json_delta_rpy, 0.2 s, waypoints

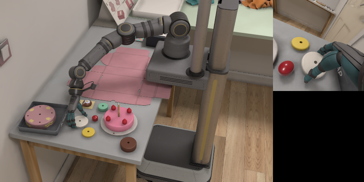R 408 492 15, -33 9 -94, 26 96 0, 76, tips 13 -5 104, 18 82 105, 4 85 105. Base. Camera -126 1564 1120, 19 -76 -62, -97 -25 1

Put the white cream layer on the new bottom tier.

{"arm": {"position": {"x": -0.2, "y": -0.4, "z": -1.2}, "rotation": {"roll": -0.2, "pitch": 0.1, "yaw": 0.0}, "grip": 0.89, "thumb": {"thumb_x": -0.1, "thumb_y": 1.2, "thumb_z": 0.0}, "index": {"index_x": 0.0, "index_y": -1.7, "index_z": 0.2}, "middle": {"middle_x": -0.1, "middle_y": -4.8, "middle_z": 0.1}}}
